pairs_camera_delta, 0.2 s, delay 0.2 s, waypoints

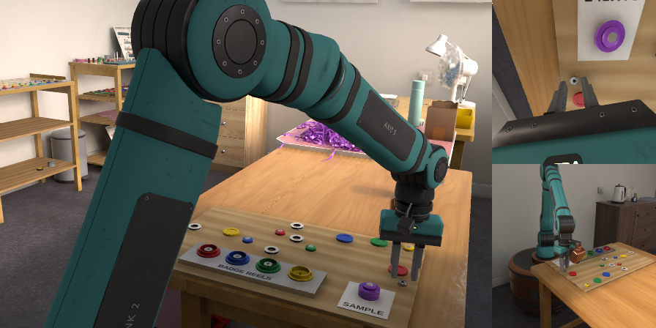R 313 214 957, -3 96 29, -97 -9 21, 27. Camera 508, 3 -96 -29

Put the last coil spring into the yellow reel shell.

position x=+0 y=+9 z=+2 rotation rx=+0.0 ry=-0.1 rz=+0.2
